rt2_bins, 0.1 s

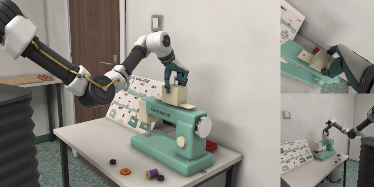R 579 -450 306, 0 0 -100, 93 -37 0, 53, tips 15 14 124, 24 81 125, 6 82 125, -10 43 56, -22 41 51. Base. Camera -429 -879 559, 84 49 -24, 51 -86 1

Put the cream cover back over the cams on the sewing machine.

0 128 128 127 128 128 128 155 128 128 128 128 128 128 128 128 128 128 128 128 128 128 128 128 128 128
